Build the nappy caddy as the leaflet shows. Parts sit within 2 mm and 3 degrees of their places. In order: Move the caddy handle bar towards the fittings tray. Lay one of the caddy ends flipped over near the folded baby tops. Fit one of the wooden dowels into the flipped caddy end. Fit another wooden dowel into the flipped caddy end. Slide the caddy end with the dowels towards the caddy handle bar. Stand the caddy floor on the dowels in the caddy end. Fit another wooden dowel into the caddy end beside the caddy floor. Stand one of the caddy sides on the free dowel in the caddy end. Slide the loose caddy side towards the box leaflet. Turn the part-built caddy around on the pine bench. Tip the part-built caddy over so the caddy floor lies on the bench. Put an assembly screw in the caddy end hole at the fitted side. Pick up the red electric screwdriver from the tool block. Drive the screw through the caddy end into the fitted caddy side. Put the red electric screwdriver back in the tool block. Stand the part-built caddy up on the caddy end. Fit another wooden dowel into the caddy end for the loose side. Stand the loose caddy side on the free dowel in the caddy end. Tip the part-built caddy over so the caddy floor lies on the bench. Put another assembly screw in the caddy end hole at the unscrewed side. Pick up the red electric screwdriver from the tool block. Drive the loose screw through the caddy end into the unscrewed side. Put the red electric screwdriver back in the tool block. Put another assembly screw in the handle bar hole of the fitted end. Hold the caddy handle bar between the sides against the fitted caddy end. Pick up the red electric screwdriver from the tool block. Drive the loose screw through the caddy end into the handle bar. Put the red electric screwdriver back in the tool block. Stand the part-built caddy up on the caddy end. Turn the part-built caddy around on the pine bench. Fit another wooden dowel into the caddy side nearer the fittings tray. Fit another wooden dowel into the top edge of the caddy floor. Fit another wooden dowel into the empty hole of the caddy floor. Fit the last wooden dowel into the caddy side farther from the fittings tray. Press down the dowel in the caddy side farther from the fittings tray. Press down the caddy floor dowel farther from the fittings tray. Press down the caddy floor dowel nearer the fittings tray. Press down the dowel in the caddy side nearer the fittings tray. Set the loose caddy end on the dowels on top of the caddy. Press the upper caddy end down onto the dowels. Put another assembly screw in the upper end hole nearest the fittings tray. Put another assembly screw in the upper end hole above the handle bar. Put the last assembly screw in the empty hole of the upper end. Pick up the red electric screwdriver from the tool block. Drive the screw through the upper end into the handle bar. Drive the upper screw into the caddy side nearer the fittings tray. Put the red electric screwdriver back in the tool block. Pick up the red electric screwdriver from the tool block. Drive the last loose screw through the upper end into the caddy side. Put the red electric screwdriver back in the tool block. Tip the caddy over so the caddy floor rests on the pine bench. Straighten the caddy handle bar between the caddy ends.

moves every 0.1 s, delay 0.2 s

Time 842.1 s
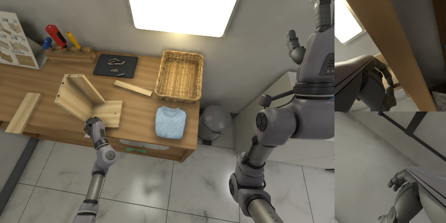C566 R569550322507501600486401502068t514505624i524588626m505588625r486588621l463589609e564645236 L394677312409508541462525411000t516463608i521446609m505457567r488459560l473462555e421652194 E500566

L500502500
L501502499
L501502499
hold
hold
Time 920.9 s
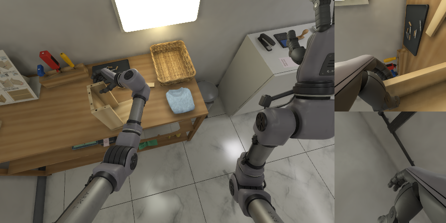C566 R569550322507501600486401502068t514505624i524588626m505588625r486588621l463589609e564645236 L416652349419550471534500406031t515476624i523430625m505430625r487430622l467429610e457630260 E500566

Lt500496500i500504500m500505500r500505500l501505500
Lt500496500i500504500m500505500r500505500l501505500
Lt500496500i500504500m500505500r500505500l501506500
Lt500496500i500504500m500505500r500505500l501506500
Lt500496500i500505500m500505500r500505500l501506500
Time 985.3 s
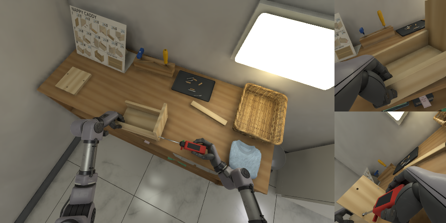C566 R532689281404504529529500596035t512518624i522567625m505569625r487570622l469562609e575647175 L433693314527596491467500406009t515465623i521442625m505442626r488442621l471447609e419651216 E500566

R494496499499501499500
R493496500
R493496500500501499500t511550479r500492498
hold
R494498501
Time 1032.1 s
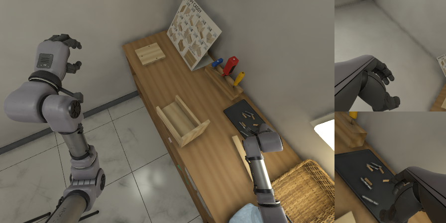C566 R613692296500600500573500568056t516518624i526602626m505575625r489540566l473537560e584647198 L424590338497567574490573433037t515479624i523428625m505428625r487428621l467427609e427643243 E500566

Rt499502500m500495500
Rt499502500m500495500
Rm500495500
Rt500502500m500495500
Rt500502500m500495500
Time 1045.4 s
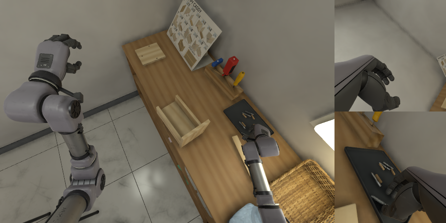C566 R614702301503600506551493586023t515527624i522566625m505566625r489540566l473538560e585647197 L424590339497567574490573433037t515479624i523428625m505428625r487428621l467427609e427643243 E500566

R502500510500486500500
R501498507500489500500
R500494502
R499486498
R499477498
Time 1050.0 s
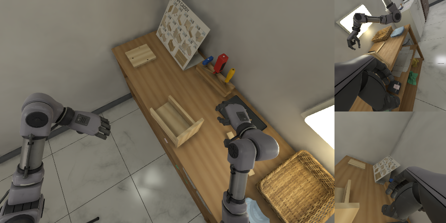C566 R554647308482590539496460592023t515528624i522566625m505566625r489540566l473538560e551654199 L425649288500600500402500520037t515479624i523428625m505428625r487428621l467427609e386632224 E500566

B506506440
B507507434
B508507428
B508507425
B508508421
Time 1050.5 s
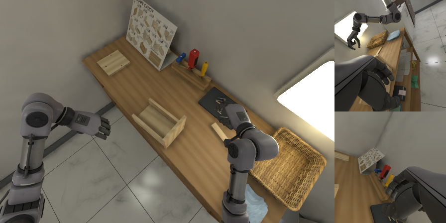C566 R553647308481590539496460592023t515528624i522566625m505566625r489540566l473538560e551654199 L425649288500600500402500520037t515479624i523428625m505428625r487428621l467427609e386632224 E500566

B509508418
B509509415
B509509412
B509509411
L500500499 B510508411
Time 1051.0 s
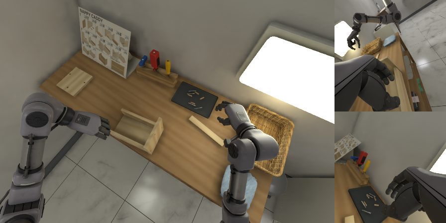C566 R554647308481590539496460592023t515528624i522566625m505566625r489540566l473538560e551654199 L425649288500600500402500520037t515479624i523428625m505428625r487428621l467427609e386632224 E500566

B510509410
B510509412
B509508414
B509508416
B509508417
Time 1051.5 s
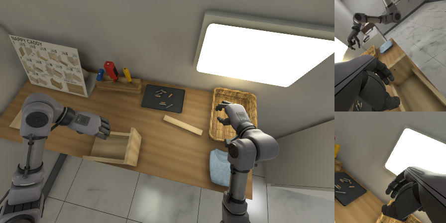C566 R553647308481590539496460592023t515528624i522566625m505566625r489540566l473538560e551654199 L425649288500600500402500521037t515479624i523428625m505428625r487428621l467427609e386632224 E500566

B508508422
B508507426
B507507430
B507506435
B506506442
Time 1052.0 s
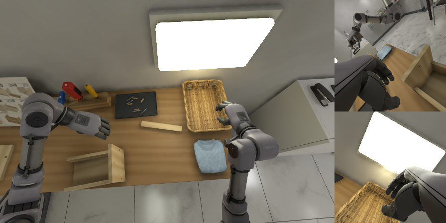C566 R554647308481590539496460592023t515528624i522566625m505566625r489540566l473538560e551654199 L425649288500600500402500520037t515479624i523428625m505428625r487428621l467427609e386632224 E500566

B506505447
B505505454
B504504460
B503503469
B502502476
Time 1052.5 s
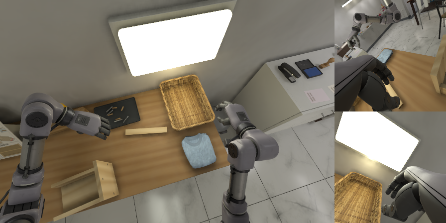C566 R554647308482590539496460592023t515528624i522566625m505566625r489540566l473538560e551654199 L425649288500600500402500520037t515479624i523428625m505428625r487428621l467427609e386632224 E500566

B501502484
B501501492
hold
hold
hold
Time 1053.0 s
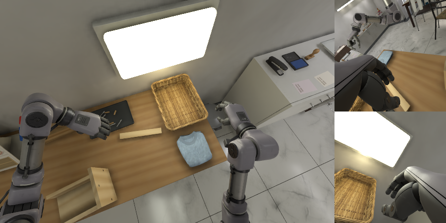C566 R553647308482590539496460592023t515528624i522566625m505566625r489540566l473538560e551654199 L425649288500600500402500520037t515479624i523428625m505428625r487428621l467427609e386632224 E500566

hold
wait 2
Lt500501500i500498500m500501499
Lt500508501i501489502m500511492r501506498l500502500
Lt500520502i502478502m500522477r502522485l503516495
Lt501528499i503472499m500526460r502532464l506530480
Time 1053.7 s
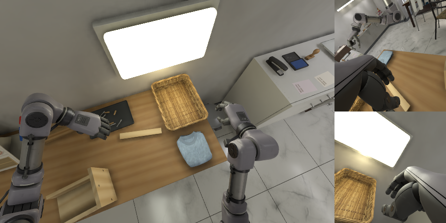C566 R554647308482590539496460592023t515528624i522566625m505566625r489540566l473538560e551654199 L425649288500600500402500520037t515480624i523427625m505429625r487428621l467427609e386632224 E500566

Lt500525497i502478497m500516461r501524455l506533459
Lm500505476r500511465l503519458
Lt500507498m500502491r500501479l500505474
Lm500501495l500499489
Lt501498500i500501500m500501496r500500495l500500496
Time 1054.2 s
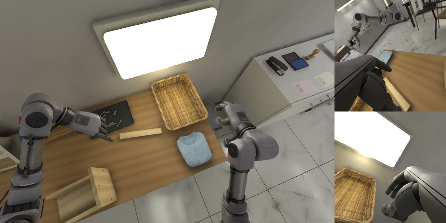C566 R554647308482590539496460592023t515528624i522566625m505566625r489540566l473538560e551654199 L425649288500600500402500520071t515511623i526395625m505455579r489460573l473463566e386632224 E500566

L498506506501501498500t500492501i499504501r500500498l500500497
L495514516503503495500t500489501i499507501
L493524527505505493500t500487501i499509501
L492530534506505492500t500488496i499510500
L492535536506503492500t500488491i499510498
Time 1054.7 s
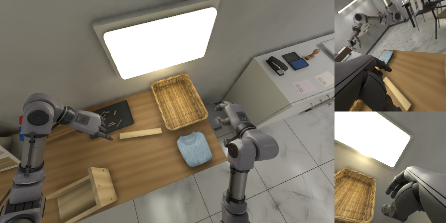C566 R554647308482590539496460592023t515528624i522566625m505566625r489540566l473538560e551654199 L424652292505600502403504523060t515503624i525401626m505457575r489460566l473463560e389634227 E500566

L493537535505501493500t500489486i499510493
L496537532504500496500t500490488i499510489
L499538532503499498500t500490492i499510486
L501538530502498500500t500489497i499510490
L503537527500497502500t500490499i499510495
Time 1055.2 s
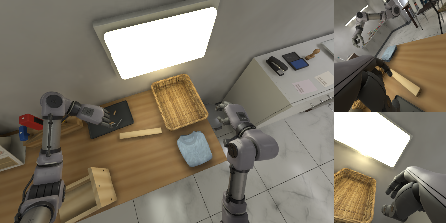C566 R553647308482590539496460592023t515528624i522566625m505566625r489540566l473538560e551654199 L422671310517598509405514527032t515485610i524418617m505457575r489460566l473463560e402637238 E500566

L505536524498497504500t500490500i499510499
L509534522497498506500t500492500i499511500
L511529519496498508500t500501500i500501500
L512524516495498509500t501498498i500506497m500500498r500500498l500500498
L510518512495499509500t500507500i500502500m500500499r500499500l500500499
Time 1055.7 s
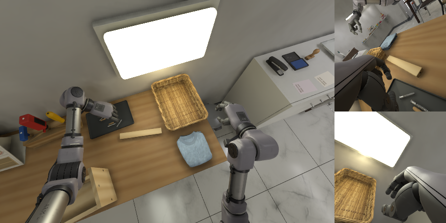C566 R554647308482590539496460592023t515528624i522566625m505566625r489540566l473538560e551654199 L424689322513599507403511523010t515470609i523434610m505457575r489460566l473463560e416635253 E500566

L508512509496500508500t500502500i500505500r500500501
L505507505497500506500t500499500m500500501r500500501l500500501
Lt500496500
Lt500495500
Lt500491497i499509496m500500499r500500498l500500499
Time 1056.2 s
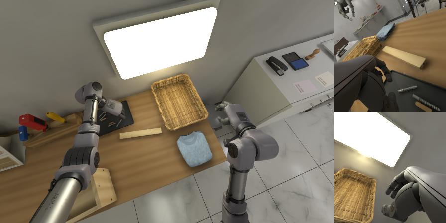C566 R554647308482590539496460592023t515528624i522566625m505566625r489540566l473538560e551654199 L428696326500600500402500522011t516473608i522438609m505457574r489460566l473463559e424630261 E500566

Lt502484493i499516491m500500497r500500497l500500497
Lt500500501i500499501m500499500r500500501l500500501
L500501499m500500501r500500501l500500501
L500508496t499508504i501490505r500500502
L500516493
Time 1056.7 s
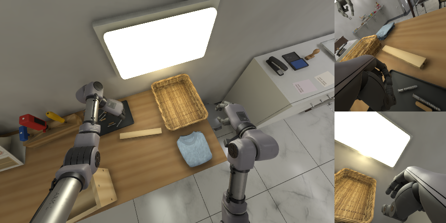C566 R554647308482590539496460592023t515528624i522566625m505566625r489540566l473538560e551654199 L428696326500600500402500522000t516463606i522446606m505456573r489460565l473463559e424631260 E500566

L499521493
L499521495
L500518498
L500514500
L500507500
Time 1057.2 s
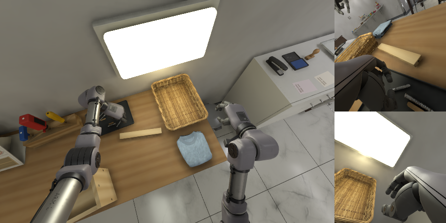C566 R554647308482590539496460592023t515528624i522566625m505566625r489540566l473538560e551654199 L428705324500600500402500522006t515469609i522439609m505456574r489460566l473463559e425630261 E500566

L500502500
hold
hold
hold
hold
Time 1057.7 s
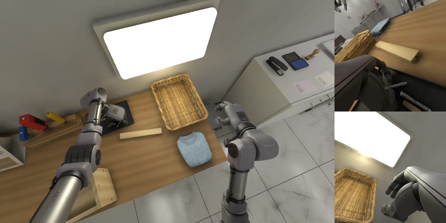C566 R554647308482590539496460592023t515528624i522566625m505566625r489540566l473538560e551654199 L428707324500600500402500522006t516469608i522439609m505456574r489460566l473463559e425629262 E500566

L500501500
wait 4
Lt500499500
Lt500495500i500504500
Lt500494500i500505500
L500501500
Li500505500
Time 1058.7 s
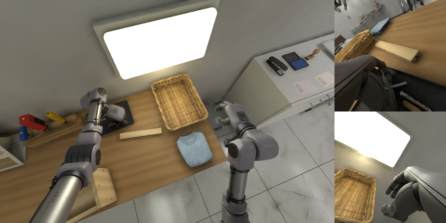C566 R554647308482590539496460592023t515528624i522566625m505566625r489540566l473538560e551654199 L428707324500600500402500522003t516466608i522440609m505456574r489460566l473463559e425629262 E500566

Lt500498500i500504500
Li500504500
Lt500501499i500500499r500500499
Lt500498498i500502498m500500497r500500497l500500498
hold
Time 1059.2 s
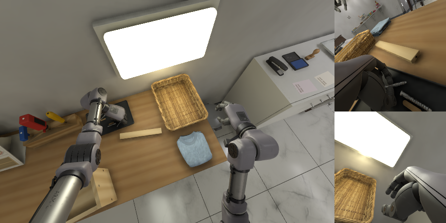C566 R554647308482590539496460592023t515528624i522566625m505566625r489540566l473538560e551654199 L428707324500600500402500522000t516462608i522446609m505456574r489460566l473463559e425629262 E500566

Li500503499m500500497r500500497l500500497
Lm500500497r500500497
Lm500500497l500500498
Lm500500497r500500497l500500498
L500498500t501497500m500500497r500500497l500500498
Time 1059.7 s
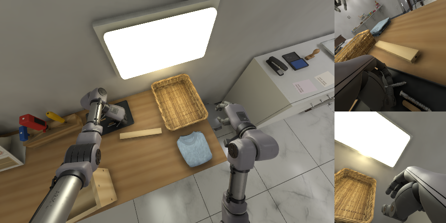C566 R554647308482590539496460592023t515528624i522566625m505566625r489540566l473538560e551654199 L428708324500600500402500522000t515462607i522446608m505456570r489460562l473462556e425629262 E500566

L500494500m500500497l500499498
L500491500i500503499m500500497r500499498l500499498
L500490499m500499498
L500485500l500499499
L500478500t501497499i500503499r500499499l500499499
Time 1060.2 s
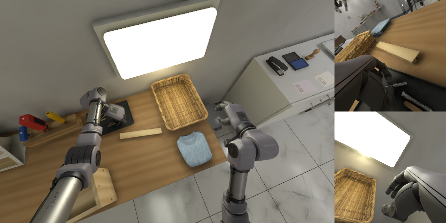C566 R554647308482590539496460592023t515528624i522566625m505566625r489540566l473538560e551654199 L428705324500600500402500522000t516462608i521446609m505456565r488459558l473462553e425631260 E500566

L500480500
hold
L500498500
hold
hold
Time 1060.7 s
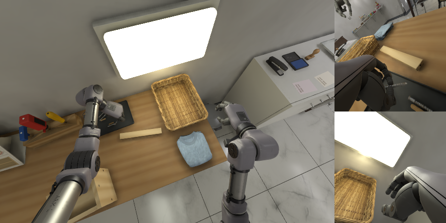C566 R554647308482590539496460592023t515528624i522566625m505566625r489540566l473538560e551654199 L428698324500600500402500522000t516462608i521447609m505455565r488458557l472461552e424633257 E500566

L499496500501501501500
L498490501504502503500
L496482502507503506500
L494475503509504508500
L494470505510505510500
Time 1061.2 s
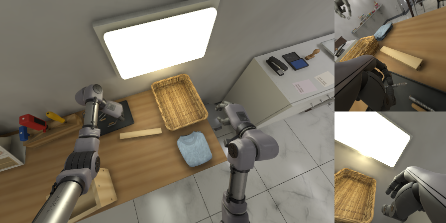C566 R554647308482590539496460592023t515528624i522566625m505566625r489540566l473538560e551654199 L427695324497600504403496523000t516462608i521447609m505455565r488458557l472461552e424635254 E500566

L493465506512505512500
L492459507514506514500
L490455506516507516500
L489449508518508518500
L488447508519508519500
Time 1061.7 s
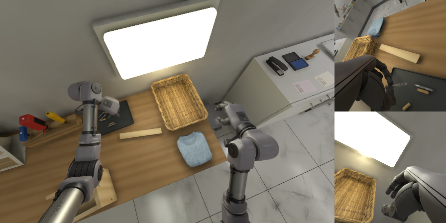C566 R554647308482590539496460592023t515528624i522566625m505566625r489540566l473538560e551654199 L423677328479594526409471529000t516462608i521447609m505455565r488458557l472461552e426640249 E500566

L487444509520509519500
L487444509520509520500
L486444509521509520500
L486444510521508520500
L486447509520508519500
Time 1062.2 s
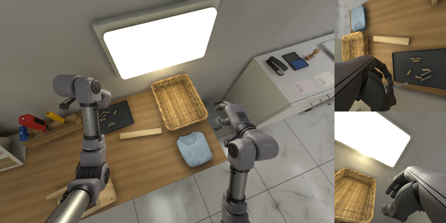C566 R553647308482590539496460592023t515528624i522566625m505566625r489540566l473538560e551654199 L416648334459568561428434524000t516462608i521447609m505455565r488458557l472461552e433641249 E500566

L488452509518507518500
L490462507515506515500
L492471505511504511500t500496498i500504498
L495483503507503507500
L498492502
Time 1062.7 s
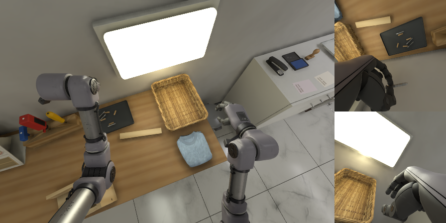C566 R554647308482590539496460592023t515528624i522566625m505566625r489540566l473538560e551654199 L409622339453531583453412507000t516462608i521447609m505455565r488458557l472461552e436640250 E500566

hold
hold
hold
B498499500
B492495501
L500501499 B483489501
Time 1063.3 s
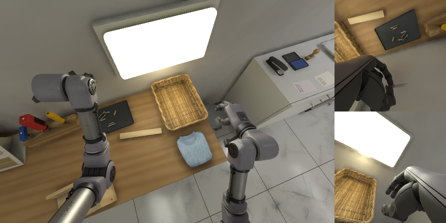C566 R554647308482590539496460592023t515528624i522566625m505566625r489540566l473538560e551654199 L408619339454526585457410504000t515461608i521447609m505455565r488458557l472461552e436640250 E500566

B475483502
B467478502
B460474503
B453470503
B448466503
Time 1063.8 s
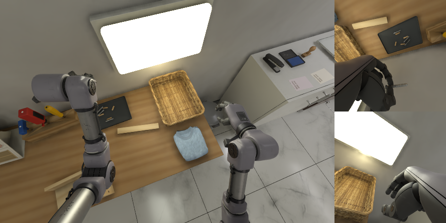C566 R553647308482590539496460592023t515528624i522566625m505566625r489540566l473538560e552654197 L408619340454526585457410504000t515461608i521447609m505455565r488458557l472461552e437640247 E500566

B444463504
B440461504
B440461504
B440460504
B440460504
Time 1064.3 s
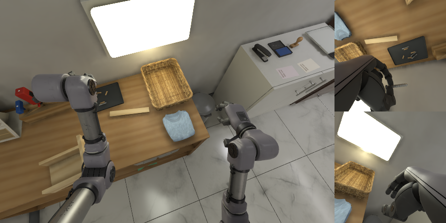C566 R554647308482590539496460592023t515528624i522566625m505566625r489540566l473538560e553654196 L408619339454526585457410504000t515461608i521447609m505455565r488458557l472461552e438640247 E500566

B441462504
B444464504
B449466504
B455470503
B461475503
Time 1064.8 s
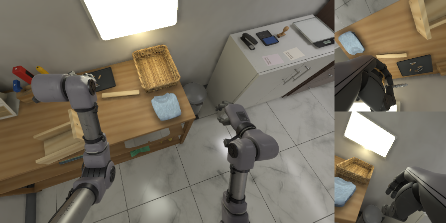C566 R553647308482590539496460592023t515528624i522566625m505566625r489540566l473538560e553654197 L408619339454526585457410504000t515461608i521447609m505455565r488458557l472461552e438640247 E500566

B468479502
B476484502
B485490501
B493496500
hold
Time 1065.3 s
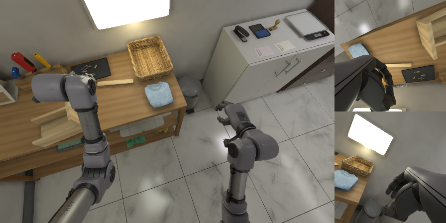C566 R554647308482590539496460592023t515528624i522566625m505566625r489540566l473538560e551654199 L409619339454526585457410504000t515461608i521447609m505455565r488458557l472461552e436640249 E500566

hold
hold
hold
hold
L500516500
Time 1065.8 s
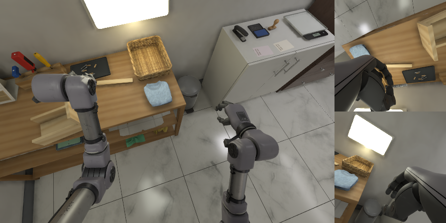C566 R554647308482590539496460592023t515528624i522566625m505566625r489540566l473538560e551654199 L408619339454526585457410504000t515461608i521447609m505455565r488458557l472461552e436640250 E500566

L500533500500499500500
L500550499
L500555500
L500560500
L501559499
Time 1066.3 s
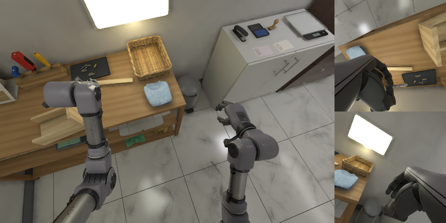C566 R554647308482590539496460592023t515528624i522566625m505566625r489540566l473538560e551654199 L408634339453526584457410504000t515461608i521447609m505455565r488458557l472461552e436646239 E500566

L501556499500501500500
L501549499
L500537500
L500527500
L500514500
